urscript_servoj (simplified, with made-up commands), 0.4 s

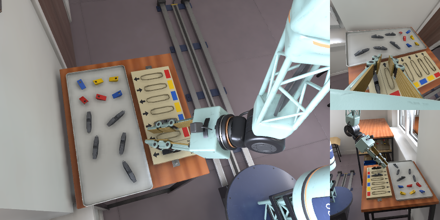R joints 35 51 144 -6 -59 -7, 608 -376 77, 61 -33 -72, -42 -91 6, 28. Torso joints 165. Base. Camera 729 -169 805, -22 -36 -91, -96 26 13
servoj([0.6170, 0.8947, 2.5134, -0.0975, -1.0378, -0.1283])
rq_move(214)
set_torso([0.165])
set_base([0.000, 0.000, 0.0000])

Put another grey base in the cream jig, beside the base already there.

servoj([0.3735, 0.8963, 2.4695, 0.3539, -1.0015, -0.0614])
set_base([0.000, 0.000, 0.0001])
